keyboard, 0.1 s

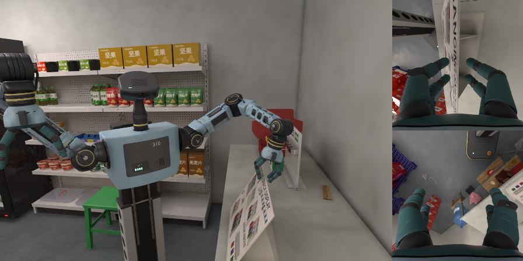R -428 197 565, 0 100 0, 85 0 52, 112, tips 19 -66 131, 19 66 131, -19 66 131, -19 -66 131. L 273 443 901, -26 97 5, 95 26 -18, 29, tips 18 23 131, 19 -23 131, -19 -22 131, -19 23 131. Base. Camera 701, -1 25 97, 100 4 0

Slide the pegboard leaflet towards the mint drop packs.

L> x5 thumb 0 -5 0 index 0 4 0 middle 0 5 0 ring 0 -6 0
